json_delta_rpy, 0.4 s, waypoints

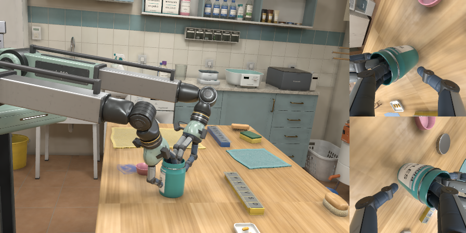R 647 268 73, 0 50 -87, -1 87 50, 39, tips 0 -29 145, 12 28 147, -12 26 146. L 648 358 84, 2 -52 -86, 0 86 -52, 46, tips 0 29 146, 12 -28 147, -12 -40 146. Camera 1208 -517 522, -55 79 -26, 81 59 8

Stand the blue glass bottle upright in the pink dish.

{"right": {"position": {"x": 0.7, "y": 4.8, "z": -2.4}, "rotation": {"roll": 3.0, "pitch": 0.0, "yaw": -0.1}, "grip": 0.32, "index": {"index_x": 0.0, "index_y": 0.6, "index_z": -0.2}, "middle": {"middle_x": 0.0, "middle_y": 3.2, "middle_z": 1.0}}, "left": {"position": {"x": -0.1, "y": -7.1, "z": -13.2}, "rotation": {"roll": -1.6, "pitch": 1.0, "yaw": 0.0}, "grip": 0.25, "thumb": {"thumb_x": 0.0, "thumb_y": 0.3, "thumb_z": 0.1}, "index": {"index_x": 0.0, "index_y": -0.3, "index_z": 0.1}, "middle": {"middle_x": 0.0, "middle_y": 25.8, "middle_z": -0.9}}}
